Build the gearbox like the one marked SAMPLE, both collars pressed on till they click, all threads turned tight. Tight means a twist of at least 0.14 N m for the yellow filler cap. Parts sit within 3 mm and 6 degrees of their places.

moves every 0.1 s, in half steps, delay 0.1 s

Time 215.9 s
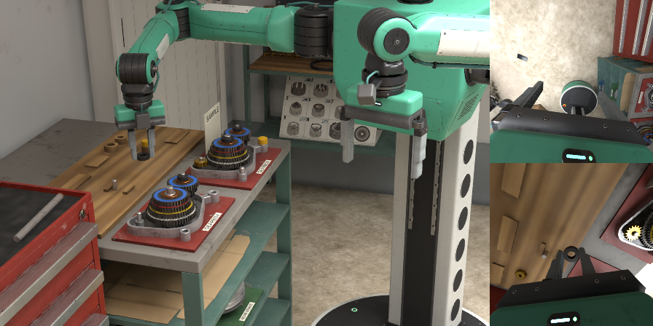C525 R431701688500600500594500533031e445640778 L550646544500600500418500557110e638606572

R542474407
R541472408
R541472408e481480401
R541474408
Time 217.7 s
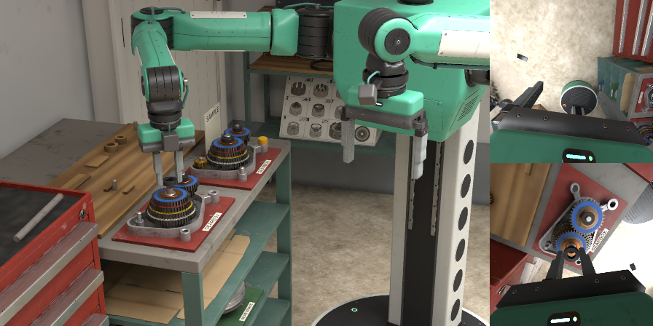C525 R453694636500600500594500533031e437634729 L550646543500600500418500557110e638606572

hold
hold
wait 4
R502500501
R500504503
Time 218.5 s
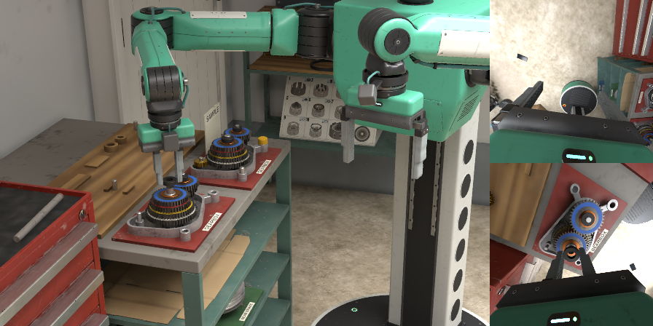C525 R453694636500600500594500533031e437634729 L550646543500600500418500557110e638606572

R500506503
R502506501
R502508501
R503508502
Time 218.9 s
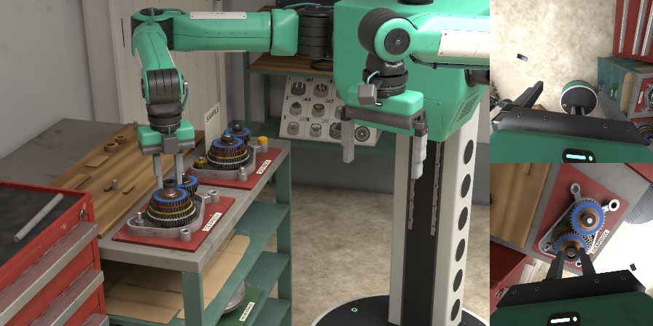C525 R453695636500600500594500533031e437635729 L550646543500600500418500557110e638606572

R503512502
R503516502
R503514502
R503510502
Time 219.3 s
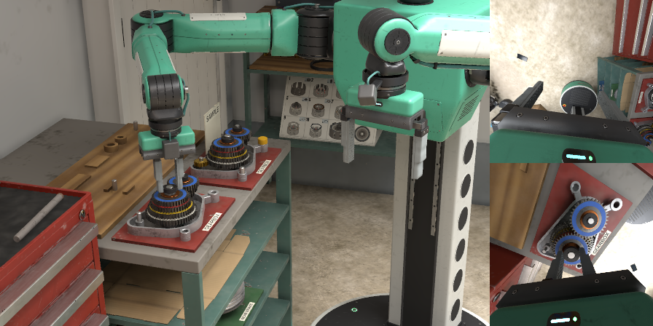C525 R453698636500600500594500533031e437636729 L550646543500600500418500557110e638606572

hold
R503504502
hold
hold
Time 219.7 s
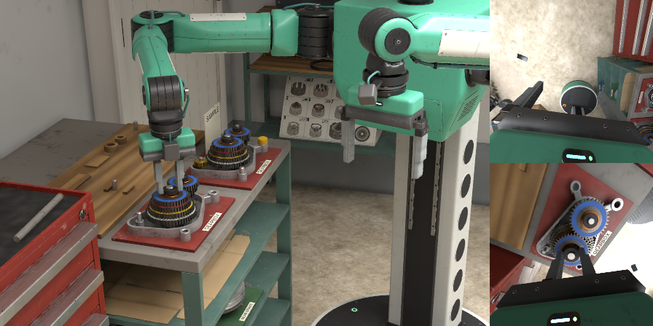C525 R453699636499600500595500533031e437637729 L550646543500600500418500557110e638606572

R503506502
R503510502
R503512502
R503514502
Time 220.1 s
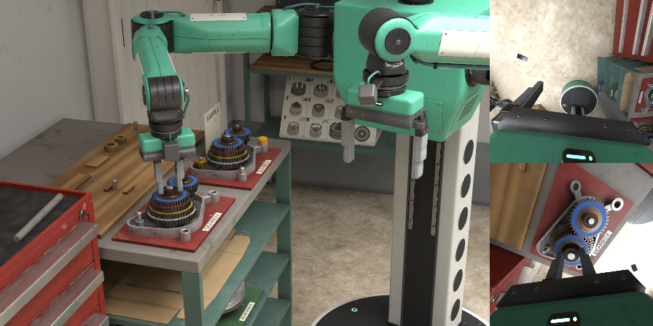C525 R453699636499600500595501533031e437637729 L550646544500600500418500557110e638606572

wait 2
R502506504
R502500504500500500510
R502498504500500500507
R502494501
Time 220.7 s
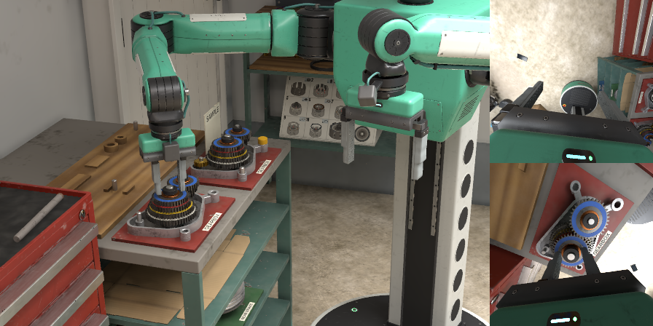C525 R453699636500600500595500533041e437637729 L550647543500600500418500557110e638606572

R502484501e501488496
R502478501
hold
hold
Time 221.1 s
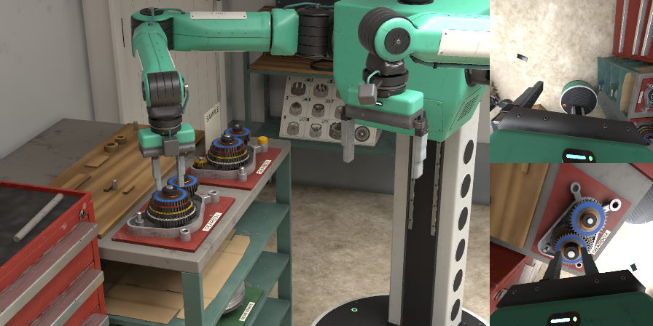C525 R453696636500600500594500533038e437635729 L550646543500600500418500557110e638606572

R502498501500500500481
hold
hold
hold
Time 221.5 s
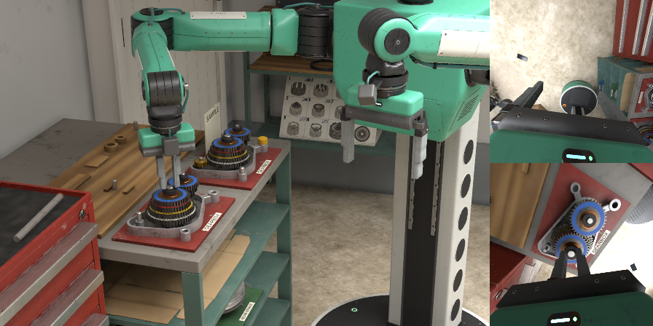C525 R453696636500600500595500533019e437635729 L550646543500600500418500557110e638606572

R502500501
R502506501
R502514501
R502514501
R502518501
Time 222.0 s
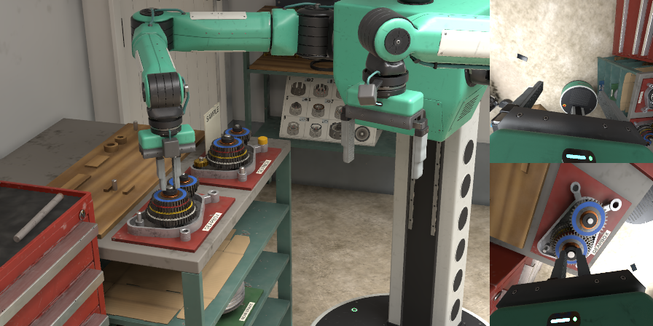C525 R453697636500600500594500533019e437635729 L550646544500600500418500557110e638606572

R502522501
R502526501
hold
R502526501
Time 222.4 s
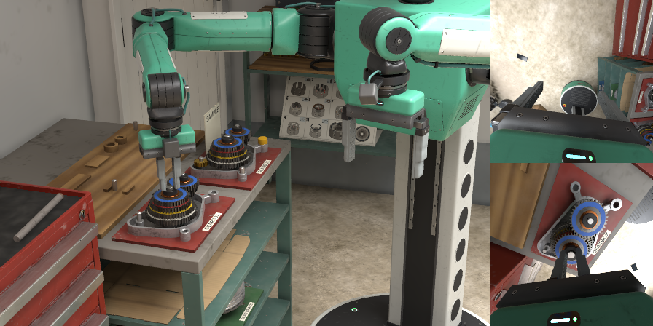C525 R453698636499600500595501533019e437636729 L550646544500600500418500557110e637606571

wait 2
R502516501
R502508501
R502502501
R503498502500500500519
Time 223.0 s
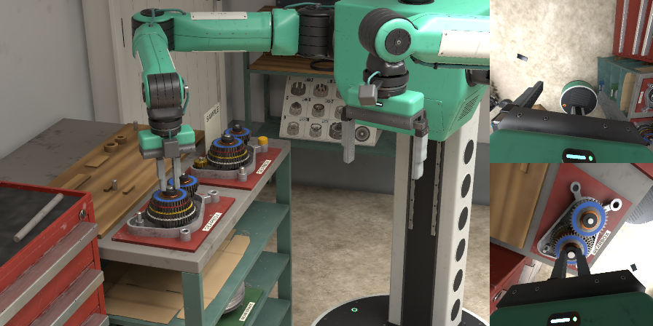C525 R453698636500600500594500533019e437636729 L550647543500600500418500557110e637606572

R503496502
hold
hold
R502498501
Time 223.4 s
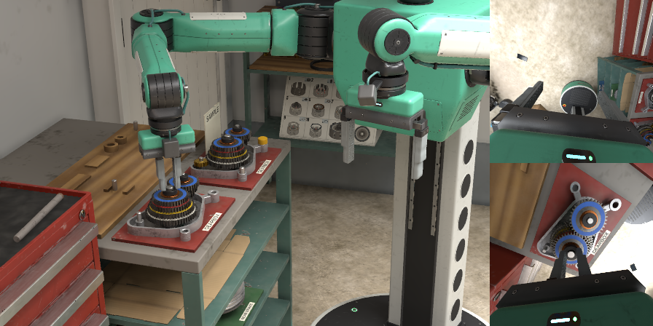C525 R453697636500600500594500533031e437636729 L550646543500600500418500557110e638606572

hold
R502500501
R502506501
R502510501
R502506501
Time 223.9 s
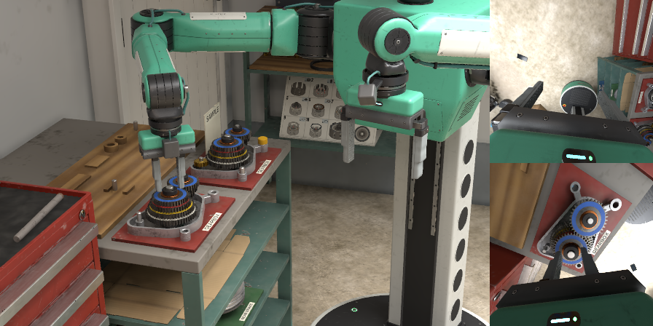C525 R453698636500600500594500533038e437636729 L550646543500600500418500557110e638606572

R502502501
R502500501500500500462
hold
hold
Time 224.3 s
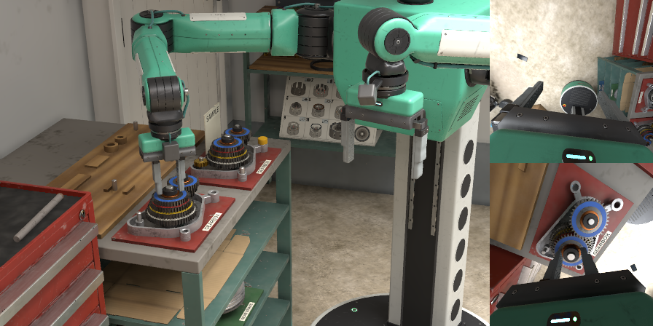C525 R453699636500600500595500533031e437636729 L550646543500600500418500557110e638606572

hold
hold
R503496502
hold
R503494502
R503492502
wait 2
R503494502
R503498502500500500510
R502498501500500500507
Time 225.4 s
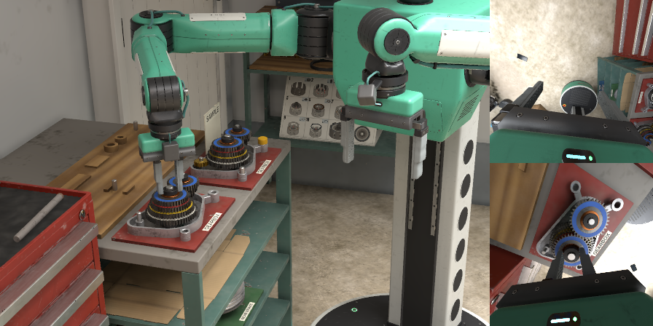C525 R453699636500600500595500533031e437636729 L550646543500600500418500557110e638606572

R502498501
hold
R502496501
R502478501
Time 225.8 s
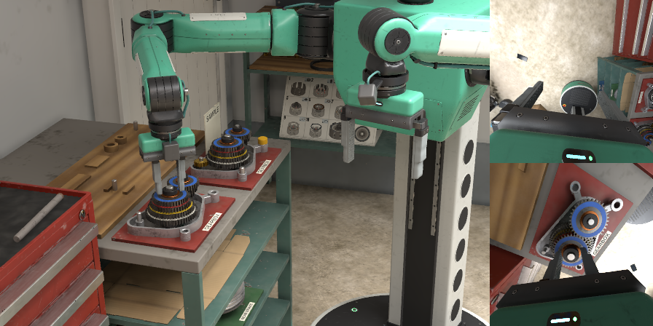C525 R453699637500600500595500533038e437636729 L550646543500600500418500557110e638606572

R495460504
R465460514
R429474524500500500504
R409494532e498498529
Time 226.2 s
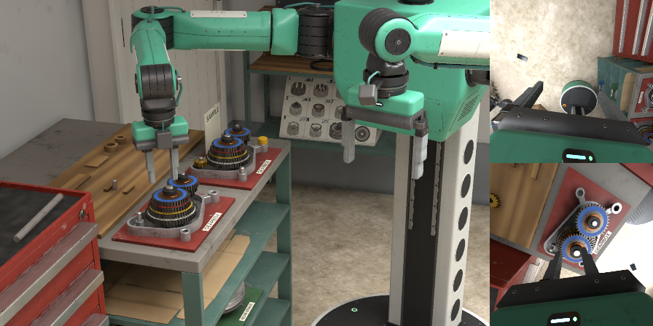C525 R447692638500600500595500533038e437634731 L550646543500600500418500557110e638606572

R402512534e499502532
R402522534
R401526536
R402524534
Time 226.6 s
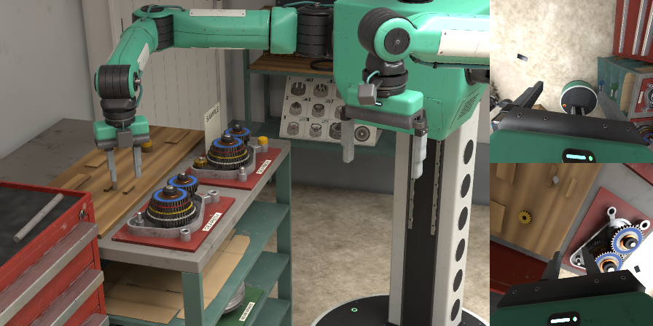C525 R425696645500600500594500533042e437635738 L550646544500600500418500557110e638606571

R405522534
R409524532
R416526529
R435528524
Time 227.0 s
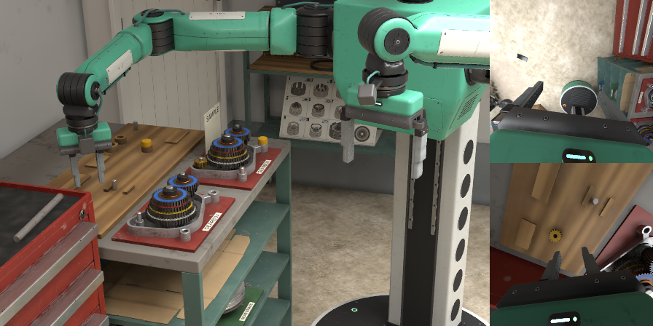C525 R406701651500600500594500533042e437638740 L550646544500600500418500557110e638606571

R458530516
R481524508
R496516502
hold
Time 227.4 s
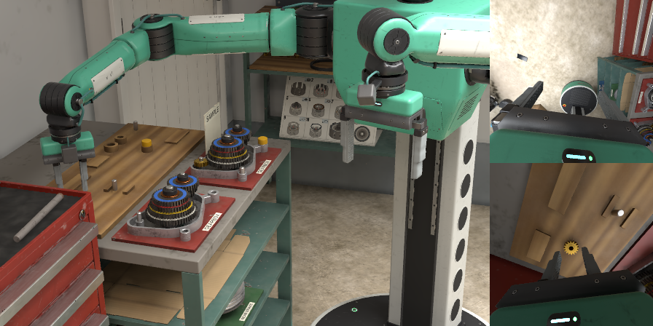C525 R395707655500600500594500533042e437641739 L550646543500600500418500557110e638606571

hold
hold
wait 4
R504496501
hold
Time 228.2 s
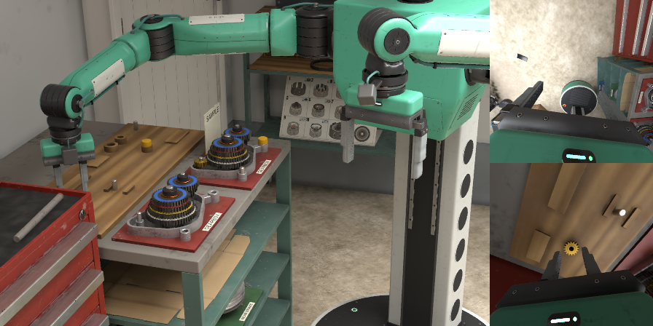C525 R395708655500600500594500533042e437641739 L550646543500600500418500557110e638606571

hold
hold
R503510500
R503524500
R503532500e499508484
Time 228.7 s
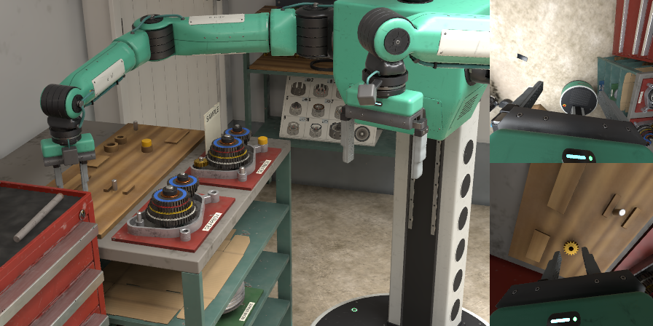C525 R396709655500600500595500533042e437642739 L550646544500600500418500557110e638606571

R503534500
R503522500
R503512502
hold
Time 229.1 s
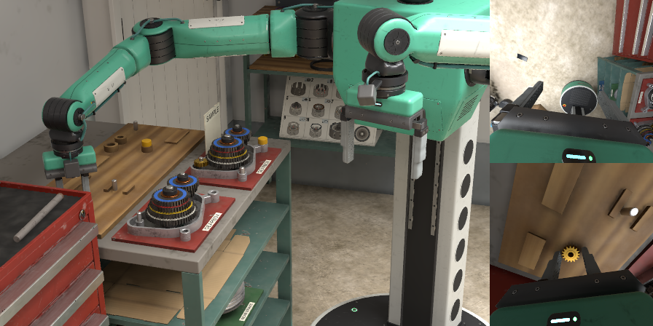C525 R396716654500600500595500533042e437643738 L550646543500600500418500557110e638606572

hold
hold
R503496500500500500460
R502496501500500500460
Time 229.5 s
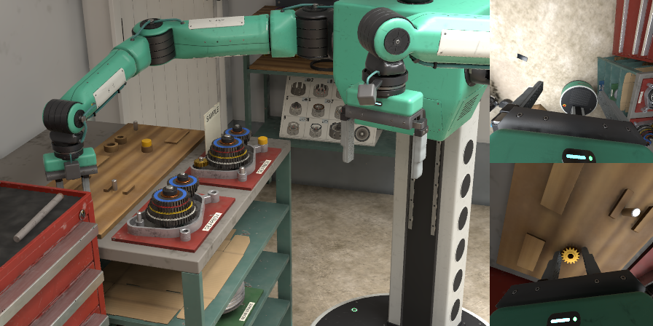C525 R396717655500600500595500533042e437644738 L550646544500600500418500557110e638606572

R502498501500500500462
hold
R506490499500496500500
R507476498500488500500
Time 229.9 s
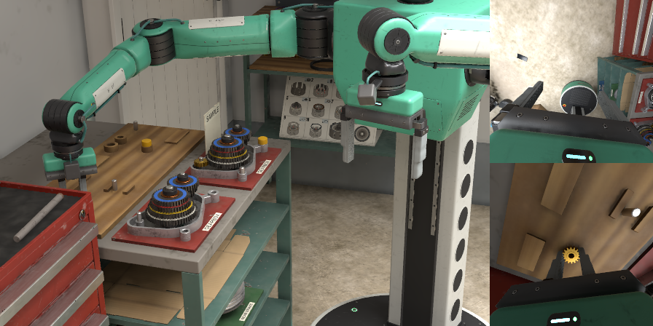C525 R396717655500600500594500533029e437644738 L550646544500600500418500557110e638606572

R513464492500478500500
R525462486500470500500
R534466481500466500500
R540470477500464500500
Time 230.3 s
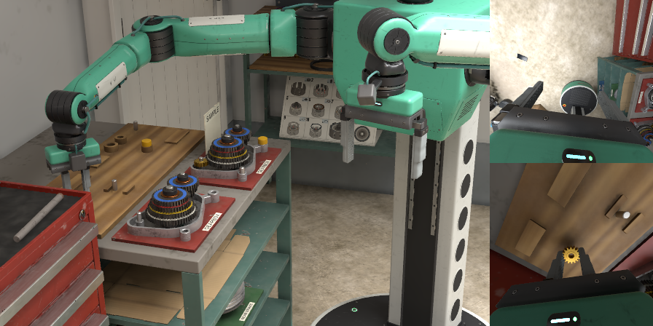C525 R399710652500600500587500550029e437642738 L550646544500600500418500557110e638606572

R544476475500464500500
R545480474500464500500
R545480474500464500500
R545480474500464500500
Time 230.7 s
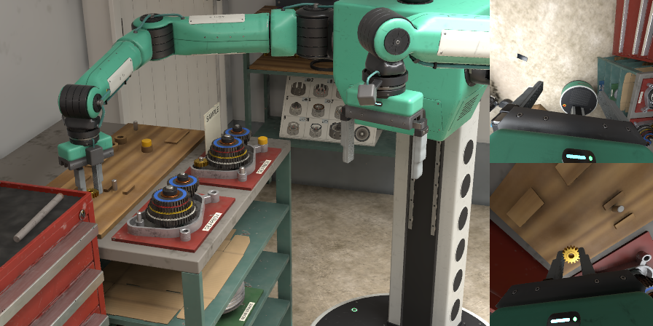C525 R408706647500600500570500572029e437640737 L550646543500600500418500557110e638606572

R544482475501464498500
R544482475501464498500e501490476 Le493500500
R544480475500464500500
R545480474500464500500
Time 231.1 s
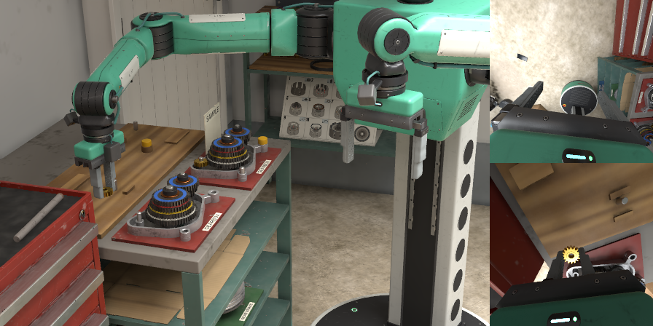C525 R417702641500600500547500588029e437639733 L550646543500600500418500557110e638606572

R545482474500464500500
R544482475500464500500
R544482475500466500500
R542482474500466500500
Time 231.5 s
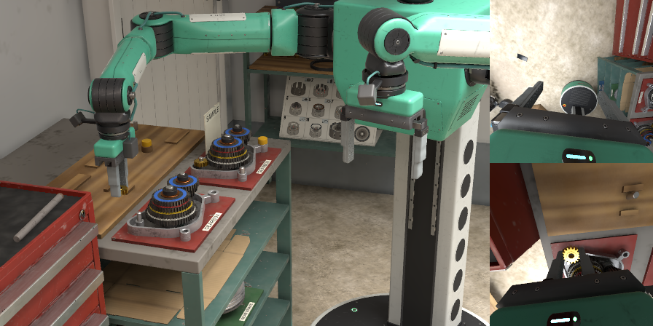C525 R426699636500600500524500597029e437637729 L550646543500600500418500557110e638606572

R541490476498464499500
R540504477498464499500
R529520484500466500500
R515534494500466500500
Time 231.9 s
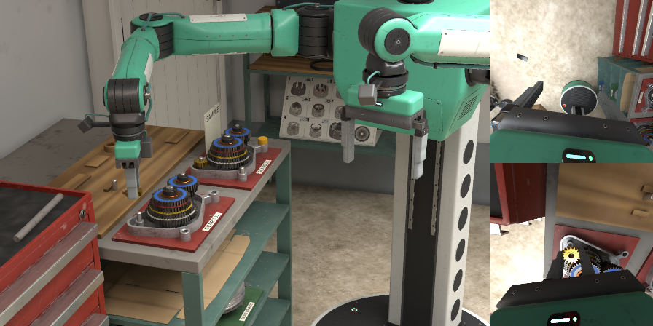C525 R435698630500600500494500600029e438637725 L550646543500600500418500557110e638606572

R506534499500472500500
R502524501500486500500
R502512501500494500500
hold
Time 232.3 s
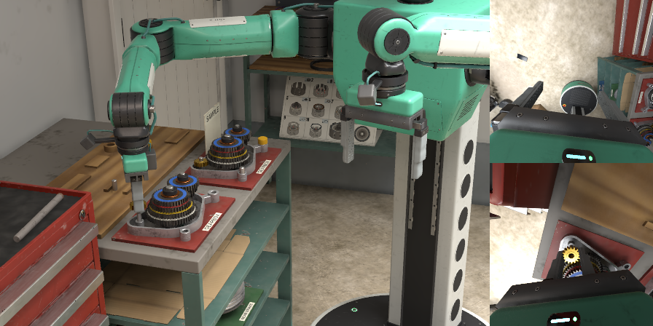C525 R436705629500600500478500598029e438640723 L550646543500600500418500557110e638606572

hold
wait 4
R502500501
R502504501
R502506501
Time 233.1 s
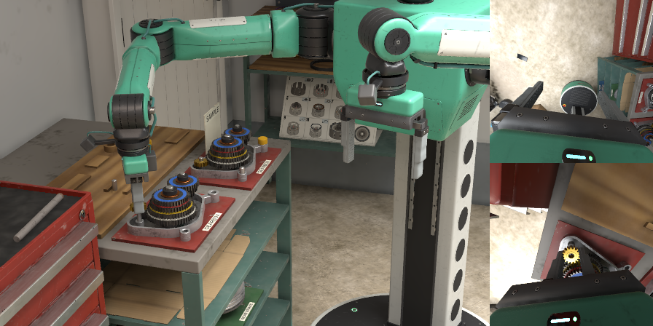C525 R436706629500600500477500597029e438640723 L550646543500600500418500557110e638606572

R502508501
R502508501e500498493
R502510501
R503516502
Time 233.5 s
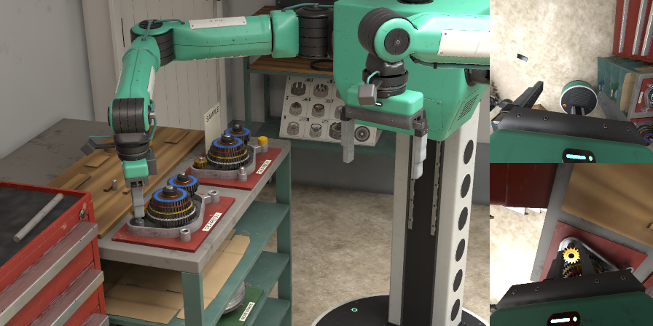C525 R436708629500600500477500597029e438641723 L550646543500600500418500557110e638606572

R502524501
R502520501
R502510501
R502502501
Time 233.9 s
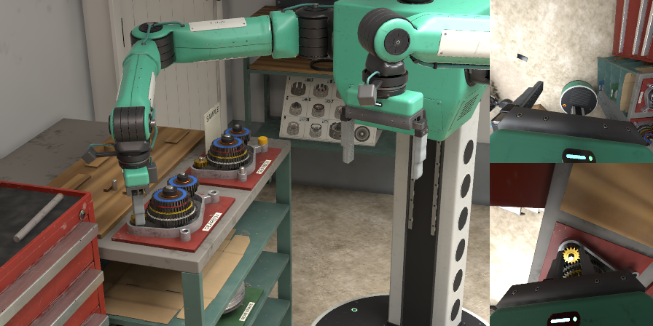C525 R436712629500600500477500597029e438642722 L550647543500600500418500557110e638606572

hold
hold
R502502501502500501510
R502502501502500501507
R502502501500500500500
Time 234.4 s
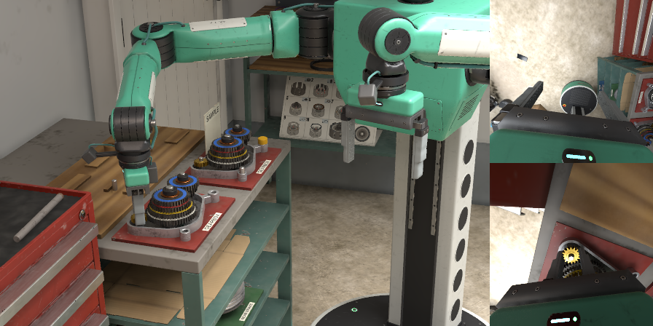C525 R436713629500600500477500597035e438642722 L550646543500600500418500557110e638606572

hold
R503494502
R503480502
R500460503
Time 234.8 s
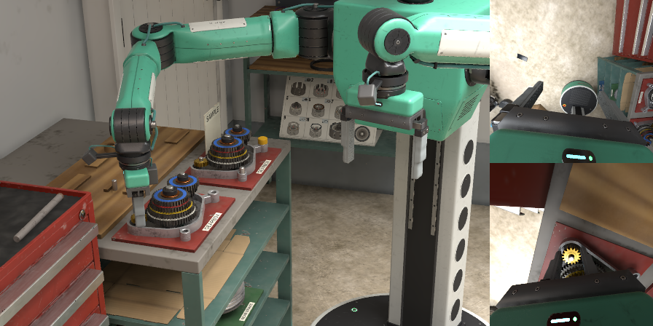C525 R436713629500600500477500597036e438642722 L550646543500600500418500557110e638606572

R498432506
R495416516
R480438550
R466474582500500500488
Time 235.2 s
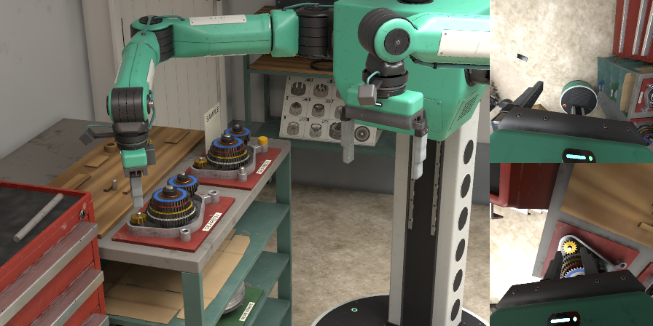C525 R436702630500600500477500597036e438638725 L550647543500600500418500557110e638606572

R457498600
R457508600e501502586
R459510599
R460508597
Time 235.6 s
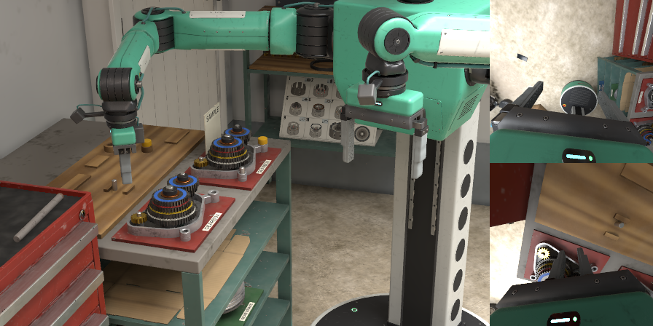C525 R427698651500600500477500597024e437637744 L550646544500600500418500557110e638605572

R461510596
R464512588
R473518570
R482524547
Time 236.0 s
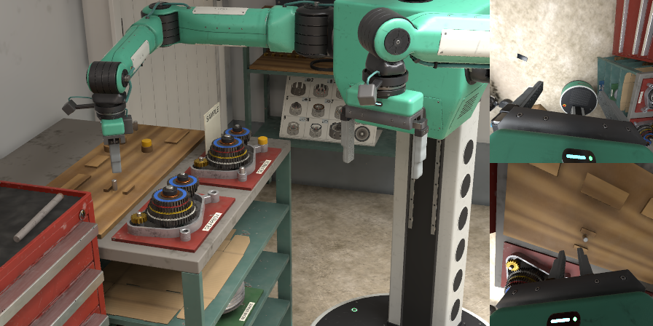C525 R417701671500600499477501597024e440639763 L550646544500600500418500557110e638605571

R490522523
R498514506
hold
hold
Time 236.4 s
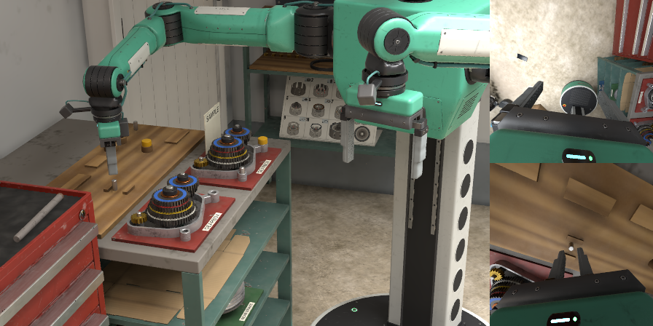C525 R414706677500600500477500597024e441640767 L550646543500600500418500557110e638605571

hold
R502498501
hold
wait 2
R504510501
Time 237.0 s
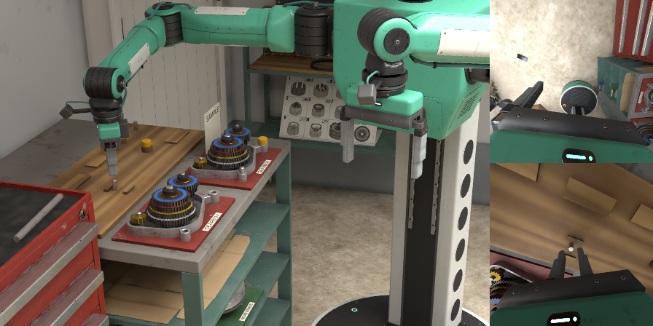C525 R414706677500600500477500597024e441640767 L550646544500600500418500557110e638605571

R504522501
R502530501
R502530501
R504522501
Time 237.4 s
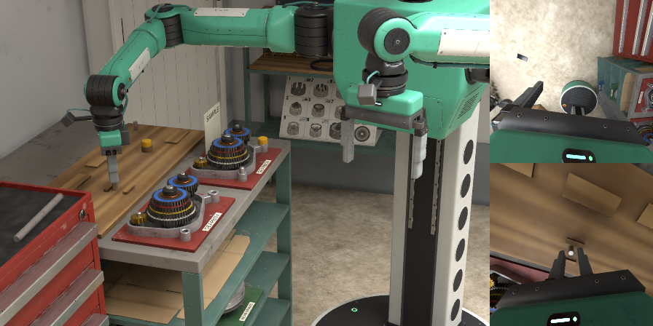C525 R414711677500600500477500597024e441641767 L550646544500600500418500557110e638605571

R504510501
hold
R502498501
R502498501
hold
R503498500500500500476
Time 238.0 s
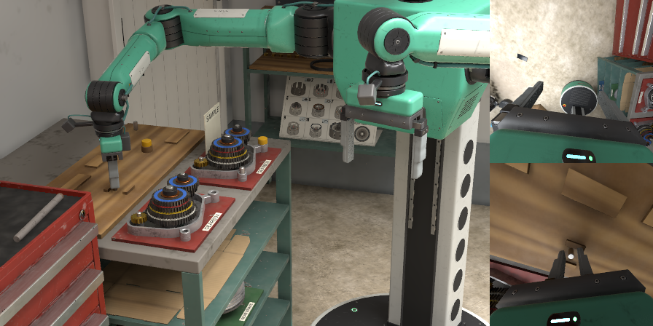C525 R415714677500600500477500597024e441642766 L550646544500600500418500557110e638605571

hold
hold
hold
R502494501
R504482498
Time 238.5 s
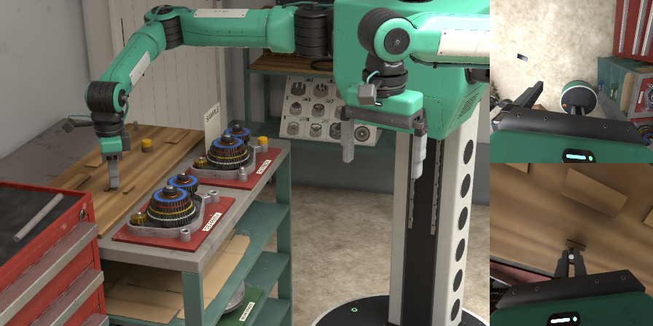C525 R415714677500600500477500597010e441642766 L550646544500600500418500557110e638605571

R509468494
R525454474
R540444450e489484462 Le494502501
R552448437e486484445
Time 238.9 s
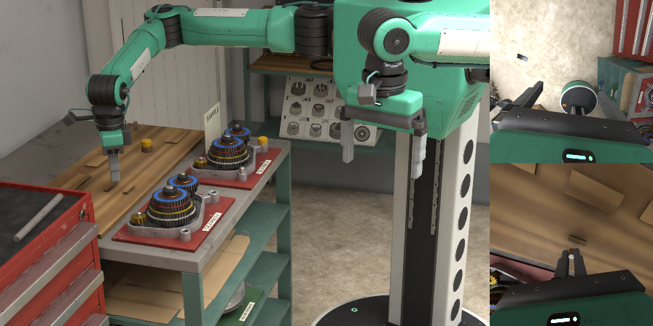C525 R417708675500600500477501597010e441641765 L550646544500600500418500557110e638605571

R557454430e487488438
R560460427e488488433
R561460426e490484430
R560460427e492486427
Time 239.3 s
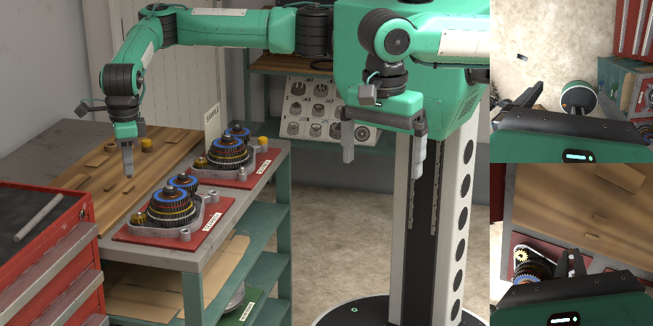C525 R428698660500600500477500597010e438638753 L550646543500600500418500557110e638605572

R560460427e495486426
R561466426e498486419
R562474424e502484417
R562484424
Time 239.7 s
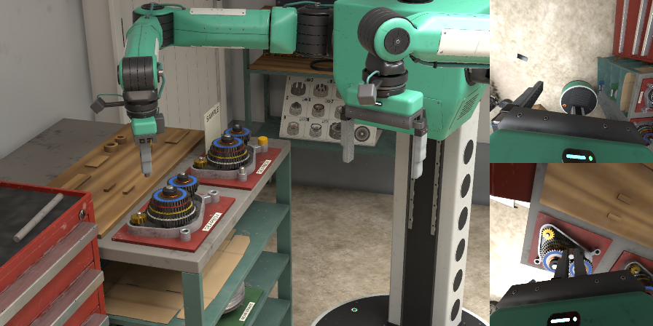C525 R441690643500600500477500597010e437634737 L550646543500600500418500557110e638605572

R562496424
R561514426
R556534432
R544554448
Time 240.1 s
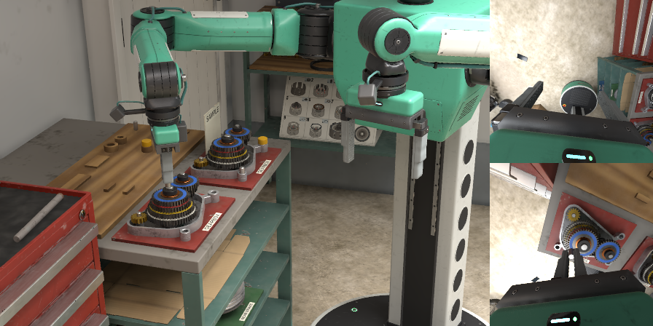C525 R455690627500600501477499597010e439633719 L550646543500600500418500557110e638606572

R530566467
R515560486
R505548496
R502530501
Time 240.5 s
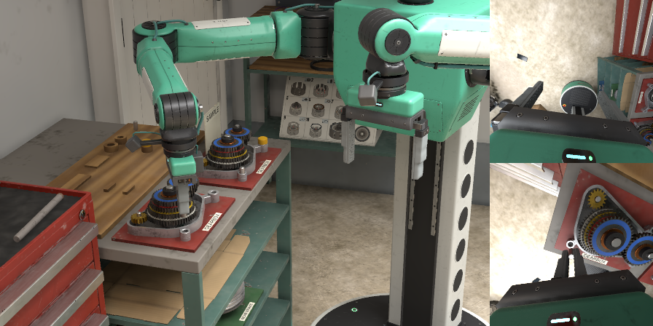C525 R461703618500600501477499597010e441639709 L550647543500600500418500557110e638606572

R500516503
R502504501
hold
hold
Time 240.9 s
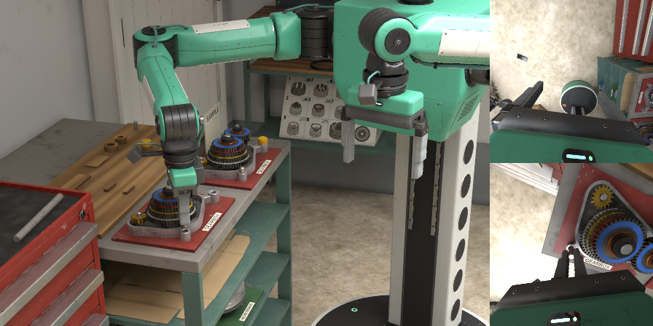C525 R461708618500600500477500597010e441641709 L550646543500600500418500557110e638606572

hold
hold
hold
R500500503
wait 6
R500500503
R502504501
